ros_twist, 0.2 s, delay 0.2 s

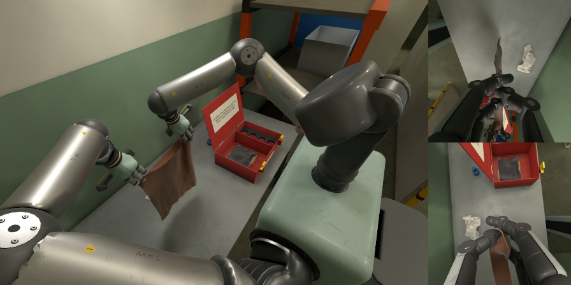R 583 -134 432, -1 -38 -92, -100 0 1, 0, tips 0 -3 142, 23 -13 139, 0 10 150, -23 -12 141. L 579 130 435, -1 -34 -94, 100 -2 0, 0, tips 0 -2 140, 23 13 139, 0 -14 149, -23 13 140. Base. Camera 102 329 1016, 43 -59 -69, -82 -58 -1

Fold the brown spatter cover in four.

right_twist: {linear: {x: 0.021, y: 0.001, z: -0.016}, angular: {x: 0.00, y: -0.04, z: 0.01}}
right_gripper: {position: 0.001}
right_thumb: {thumb_x: 0.000, thumb_y: 0.000, thumb_z: 0.000}
right_index: {index_x: 0.000, index_y: 0.000, index_z: 0.000}
right_middle: {middle_x: 0.000, middle_y: 0.000, middle_z: 0.000}
right_ring: {ring_x: 0.000, ring_y: 0.000, ring_z: 0.000}
left_twist: {linear: {x: 0.023, y: 0.000, z: -0.011}, angular: {x: 0.00, y: -0.04, z: 0.00}}
left_gripper: {position: 0.000}
left_thumb: {thumb_x: 0.000, thumb_y: 0.000, thumb_z: 0.000}
left_index: {index_x: 0.000, index_y: 0.000, index_z: 0.000}
left_middle: {middle_x: 0.000, middle_y: 0.000, middle_z: 0.000}
left_ring: {ring_x: 0.000, ring_y: 0.000, ring_z: 0.000}
cmd_vel: {linear: {x: 0.000, y: 0.000}, angular: {z: 0.00}}
